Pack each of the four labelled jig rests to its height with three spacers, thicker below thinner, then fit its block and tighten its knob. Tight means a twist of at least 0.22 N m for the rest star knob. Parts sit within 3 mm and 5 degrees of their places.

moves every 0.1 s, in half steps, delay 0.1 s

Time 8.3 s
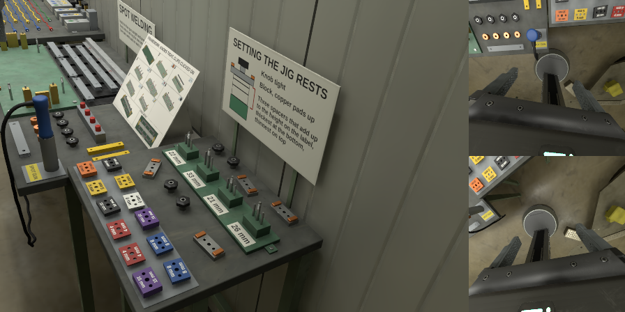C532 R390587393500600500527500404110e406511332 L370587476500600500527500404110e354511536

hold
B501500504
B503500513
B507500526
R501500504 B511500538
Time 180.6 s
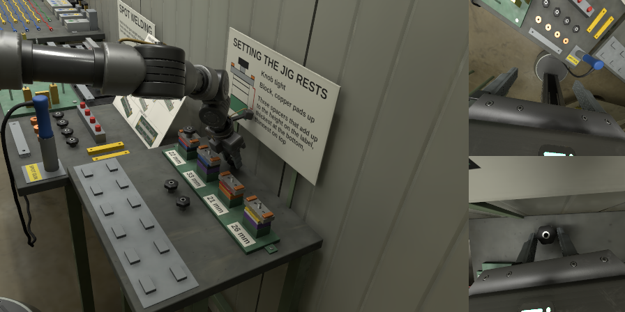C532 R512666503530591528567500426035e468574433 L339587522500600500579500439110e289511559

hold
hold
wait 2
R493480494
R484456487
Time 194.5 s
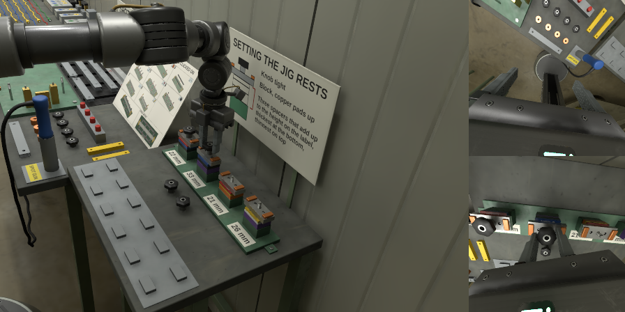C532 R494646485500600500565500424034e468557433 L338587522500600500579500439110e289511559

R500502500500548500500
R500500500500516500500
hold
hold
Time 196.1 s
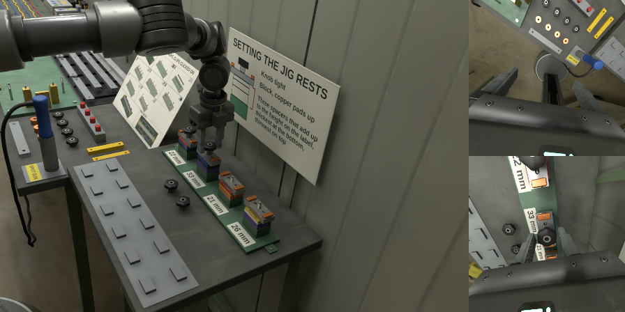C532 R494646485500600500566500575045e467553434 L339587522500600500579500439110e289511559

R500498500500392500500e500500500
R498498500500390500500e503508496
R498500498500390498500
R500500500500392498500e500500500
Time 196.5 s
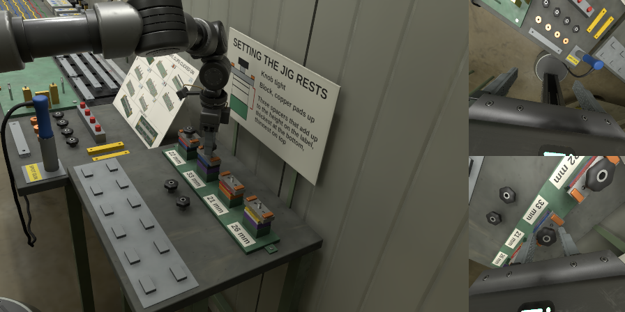C532 R493646485500600500489500599045e467552434 L339586522500600500579500439110e289510559

R500500500500392500500
R500500500500392500500e500502500
R500498502500392500500e500504502
R500500500498392500500e500504502
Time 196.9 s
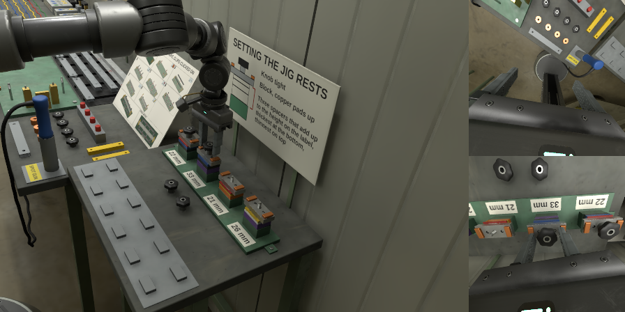C532 R494646485500600500419500559045e467553434 L339587522500600500579500439110e289510559

R500500500500390500500
R500500500500390500500e500498498
R498500500500392500500
R500500498500394500500e500498498
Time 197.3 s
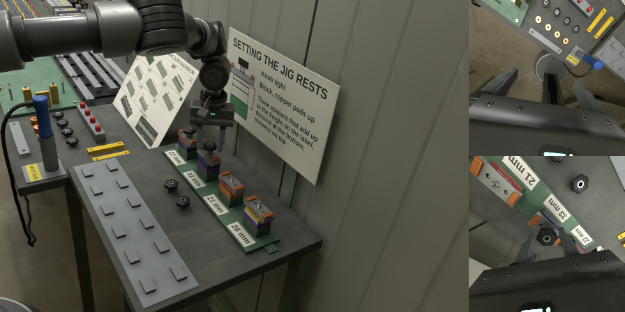C532 R494646485500600500402500480045e467552435 L339587522500600500579500439110e289511559

R500498500500402500500
R500500500500424500478
R500500500500486500500
R500498500500552500500
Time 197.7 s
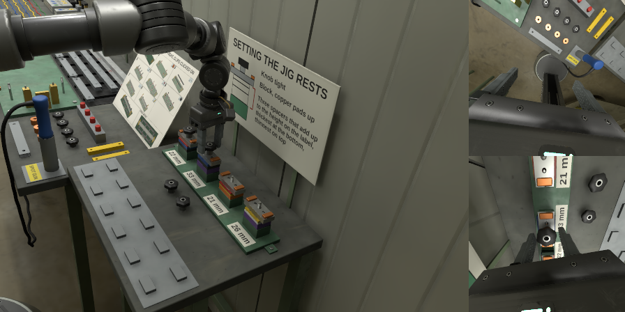C532 R494646485500600500432500427040e467551435 L339587522500600500579500439110e289510559

R500500498500590500500
R500500498500604500500
R500500498500608500500
R498500498500610500500
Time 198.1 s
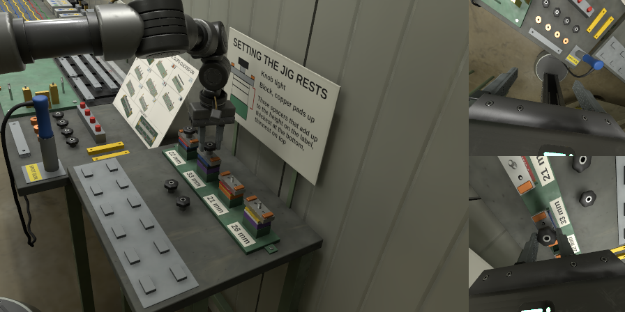C532 R494646485500600500401500485034e468555434 L339587522500600500579500439110e289510559

R498500498500610500500
R498500500500608500500e503508496
R498500500500610500500e500498502
R498500500500608500500
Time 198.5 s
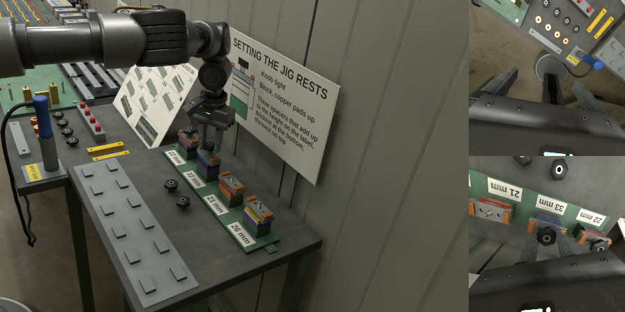C532 R494646485500600500423500563034e468557434 L339587522500600500579500439110e289510559

R498500500500610500500e500498500
R498500500500608500500
R498500500500608500500e500498500
R498500500500608500500
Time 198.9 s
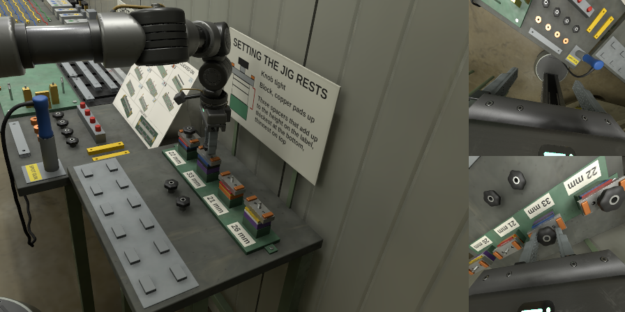C532 R494646485500600500496500600034e468558434 L339587522500600500579500439110e289510559

R498500500500608500500e503502496
R498500500500608500500e500494500
R498500500500610500500
R498500502500610500500e500496500
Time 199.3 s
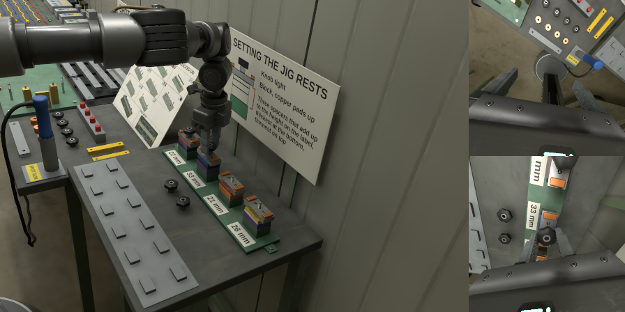C532 R494646485500600500571500571034e468558433 L339587522500600500579500439110e289510559

R498500502500608500500
R498500502500608500500e500500500
R498500502500610500500e500496500
R500500502500610500500
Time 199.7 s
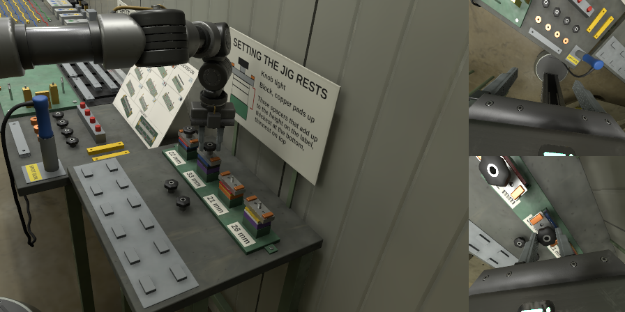C532 R494646485500600500599500485034e468557433 L339587522500600500579500439110e289510559

R500500502500608500500e503502496
R500500502500606498500e500496498
R500500502500598500500e500496500
R500500500500576500514
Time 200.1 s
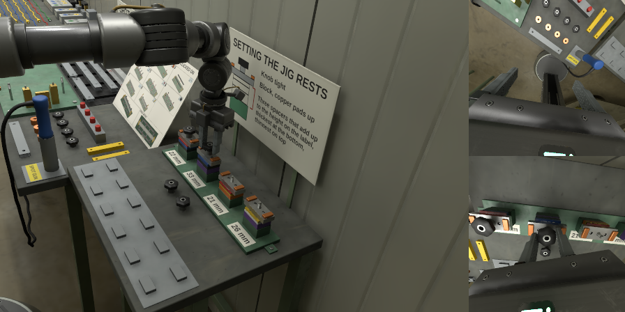C532 R494646485500600500566500425034e468558433 L339587522500600500579500439110e289511559

R500500500500514500510
R500500500500450500500e497486505
R500498502500412498500
R500498500500396498500
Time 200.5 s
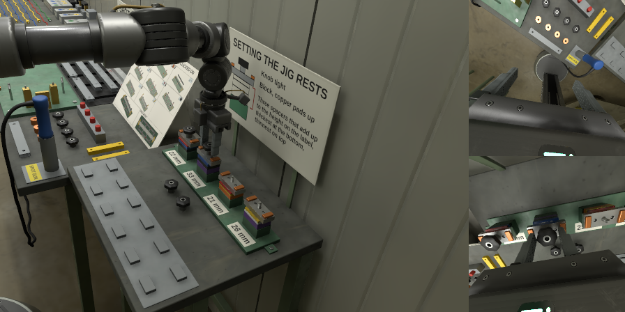C532 R494646485500600500569500428044e468555434 L339587522500600500579500439110e289510559

R500500498500390500500
R500500500500392500500
R500500500500392500500
R500498500500392500500e500500500
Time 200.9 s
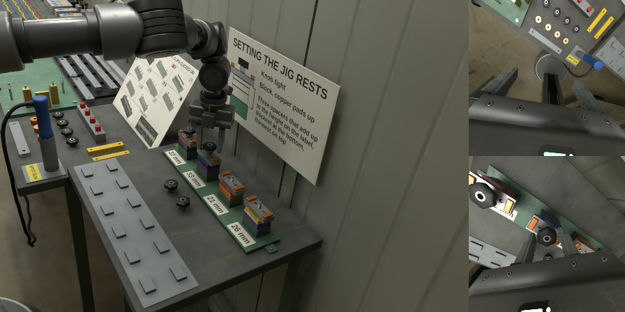C532 R494646485500600500600500502044e467552435 L339587522500600500579500439110e289510559

R498498500500390500500
R500500498500392500500e500502500
R500500500500392498500e500502502
R500502500500392498500e500502502
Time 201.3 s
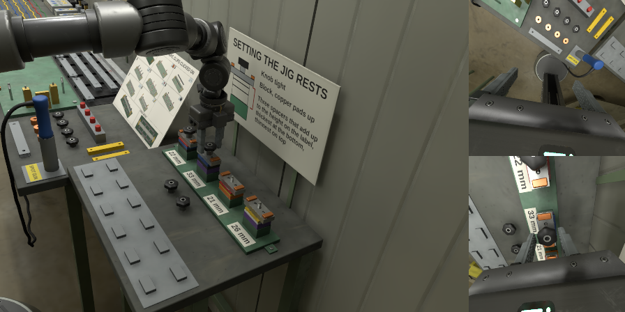C532 R494646485500600500558500582044e467553434 L339587522500600500579500439110e289511559

R500500500500392500500e500500502
R500500500500390500500e500502502
R498500500500390500500e500502502
R498500500500392500500e500500500
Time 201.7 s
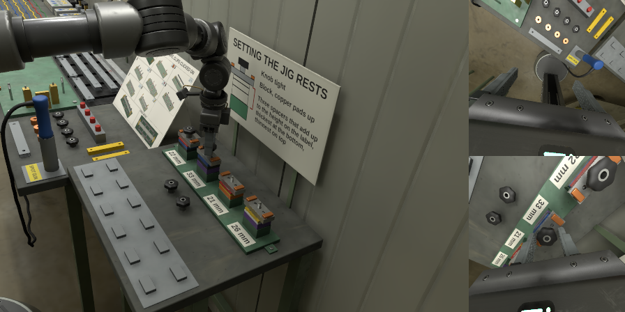C532 R494646485500600500478500598044e467553435 L339587522500600500579500439110e289510559

R500498500500392498500e500500500
R500498500500392498500
R500500500500392500500e500500500
R500500500500390500500e500504502
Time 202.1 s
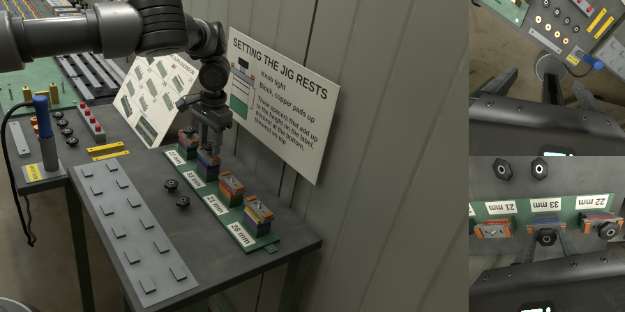C532 R493646485500600500414500550044e467552435 L339587522500600500579500439110e289510559

R500500500500392500500e500502502
R500498500500390500500e500500502
R500500500500390500500e503504496
R498500500500394500500
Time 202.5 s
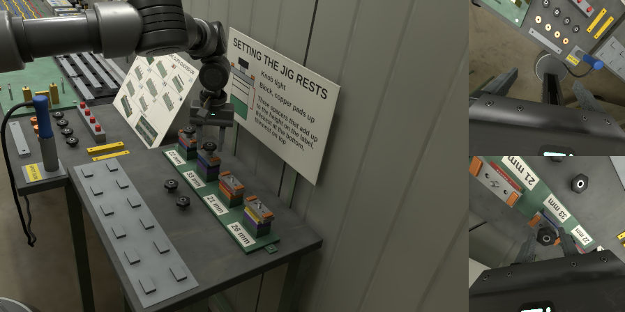C532 R494646485500600500402500479044e467553434 L339587522500600500579500439110e289510559

R500500500500404500500e500500498
R500500500500418500500
R500500498500452500500
hold
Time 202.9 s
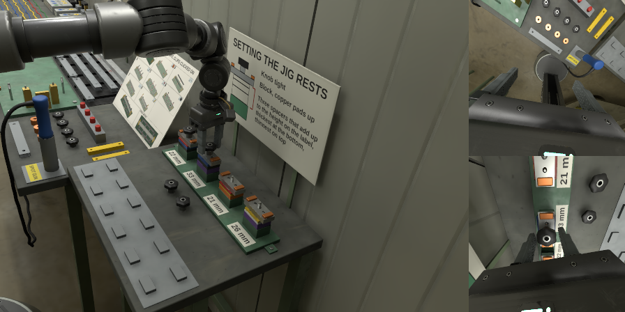C532 R494646485500600500437500422044e467552435 L339587522500600500579500439110e289510559

R500500500500498500500
R500500500
hold
R500500500500506500478
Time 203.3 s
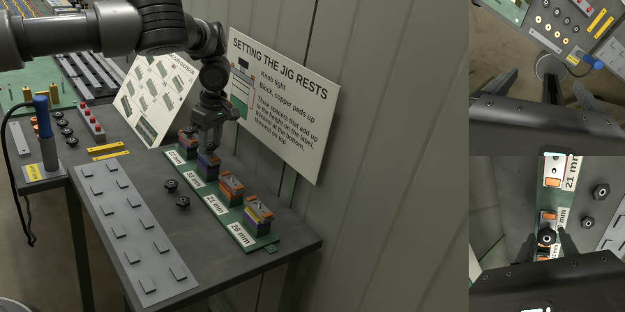C532 R494646485500600500438500422044e467552435 L339587522500600500579500439110e289510559

R500500500500536500500
R500500500500568500500
R500500500500586500500
R500500500500592500500
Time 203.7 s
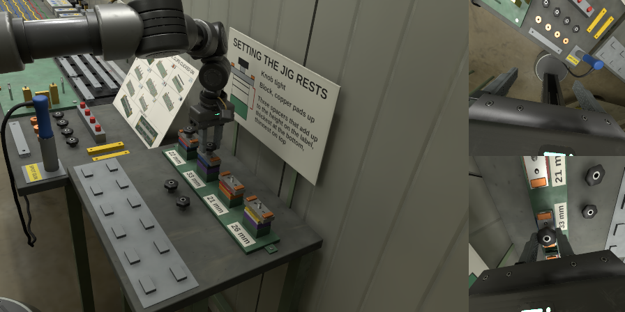C532 R494646485500600500410500455034e468554434 L339587522500600500579500439110e289510559

R498500500500594500500
R498500500500596500500
R498500500500596500500e500508500
R498500500500596500500
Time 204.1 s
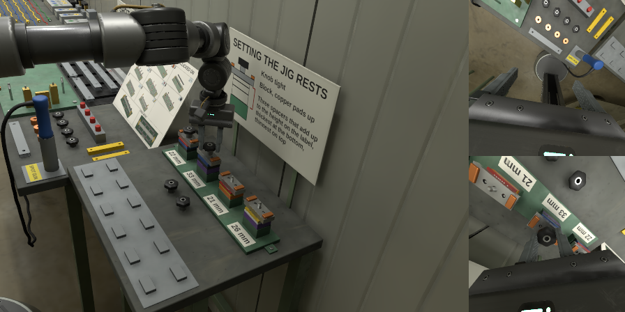C532 R494646485500600500403500526034e468557433 L339587522500600500579500439110e289510559

R498500500500596500500e500498500
R498500500500596500500
R498500500500596500500e500496500
R498500500500594500500
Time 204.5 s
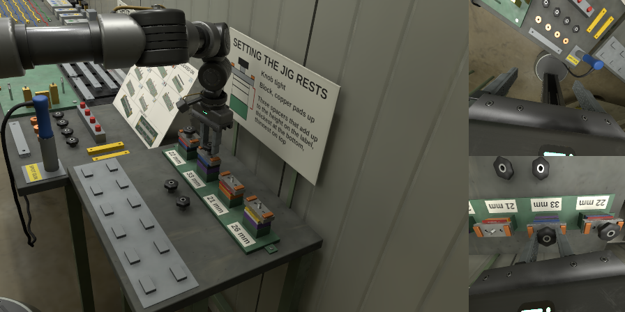C532 R494646485500600500446500584034e468557434 L339587522500600500579500439110e289511559

R498500500500594500500e503500496
R498500500500596500500
R498500500500596500500e500496500
R498500500500596500500
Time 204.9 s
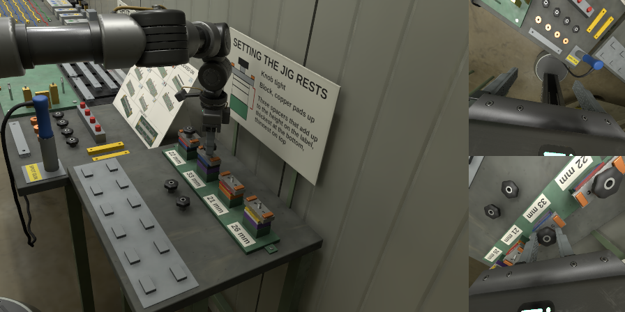C532 R494646485500600500515500599034e468558434 L339587522500600500579500439110e289510559

R498500500500596500500e500498500
R498500500500594500500
R498500500500588500500e500498500
R498500500500580500500
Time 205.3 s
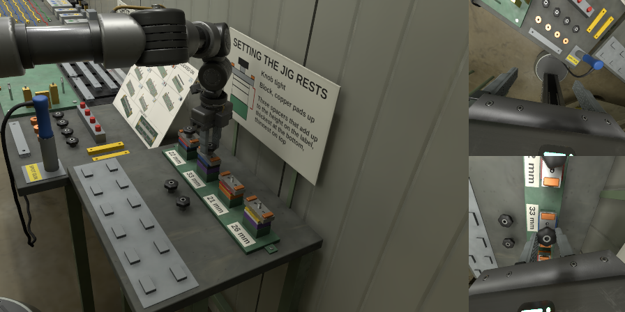C532 R494647485500600500576500565034e468558434 L339587522500600500579500439110e289510559

R498500500500568500500e503500495
R498500500500560500500
R498500500500558500500e503502496
R498500500500558498500
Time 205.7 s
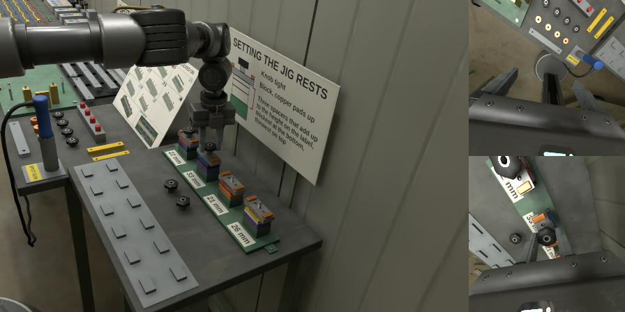C532 R494647485500600500597500522034e468558433 L339587522500600500579500439110e289510559

R498500500500556498500e500496498
R500500500500554500500
R500500500500540500500
R500500500500528498500
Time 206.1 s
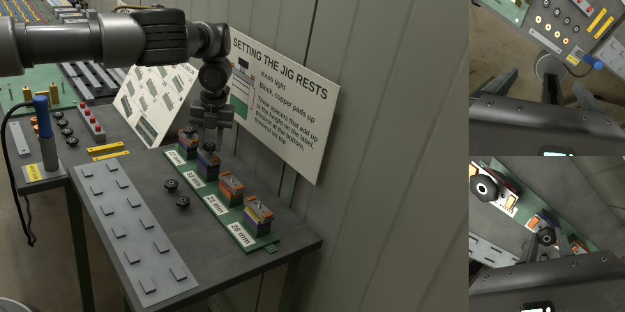C532 R494647485500600500599500486034e468558434 L339587522500600500579500439110e289510559

R500500500500496500500
hold
hold
hold
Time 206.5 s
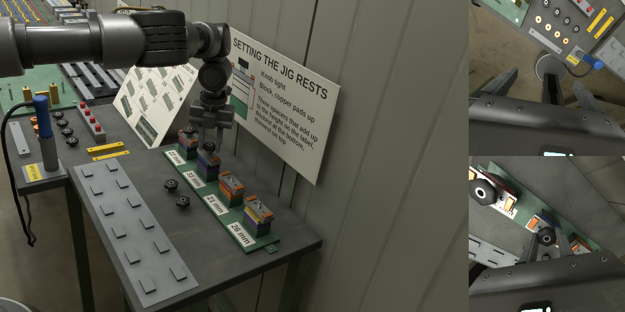C532 R494647485500600500599500486034e468558434 L339587522500600500579500439110e289510559

hold
R500500500500514500500
R500500500500528500500e500500500
R500500500500522500500
hold
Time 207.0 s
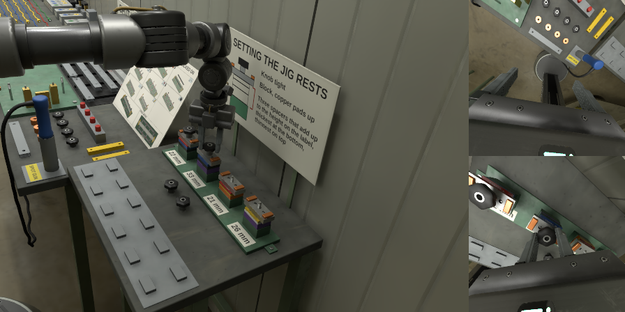C532 R494647485500600500597500476034e468558434 L339587522500600500579500439110e289510559

hold
R500500500500504500514
R500500500500504500511
hold
hold
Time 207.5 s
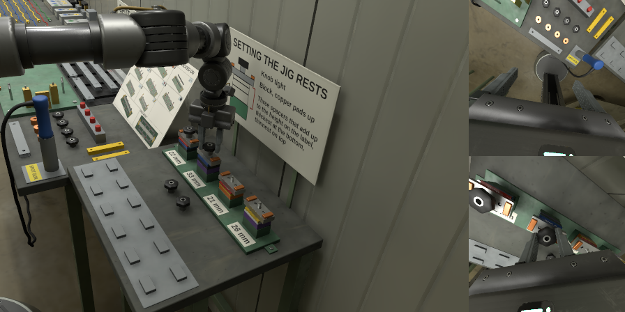C532 R494647485500600500597500474044e468558434 L339587522500600500579500439110e289510559

R500496500
R500478500e501476494
R498458500502498500500e500460492
R493438494500488500500e499450485
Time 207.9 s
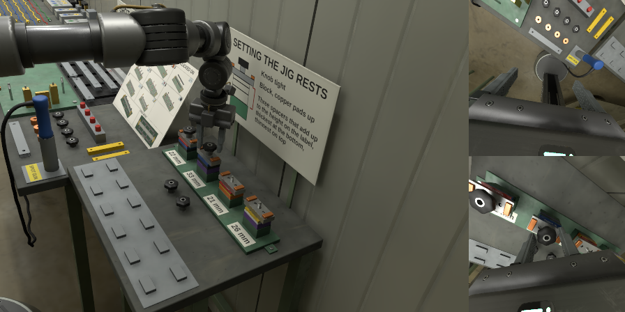C532 R494643485500600500596500474045e468554433 L339587522500600500579500439110e289510559

R484434489500472500500e500448480
R461468472500446500500e507460456
R438512455500422500500e513480437
R429544447500408500500
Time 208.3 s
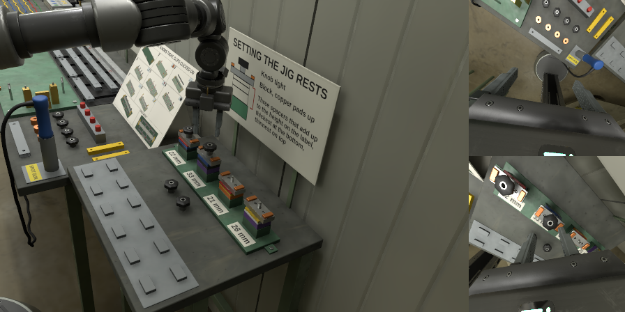C532 R485636479500600500599500513045e470546424 L338587522500600500579500439110e289510559

R431560447500402500500
R438574455500406502500
R448582465500416502500
R469572479500448500500e505548495
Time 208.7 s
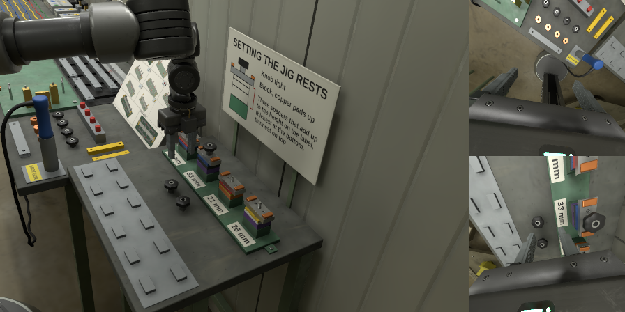C532 R472651469500600500567500574045e472552416 L339587522500600500579500439110e289510559

R489552492e505540497
R498528498e502522500
Re499504504
hold
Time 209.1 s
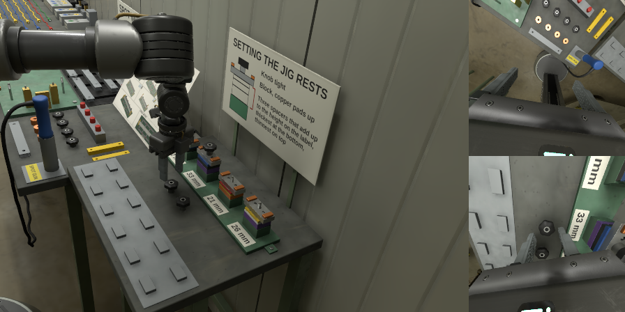C532 R471659468500600500561500579045e472557416 L339587522500600500579500439110e289510560

R500496500500500500500
R500498500
R500504500
R500526500
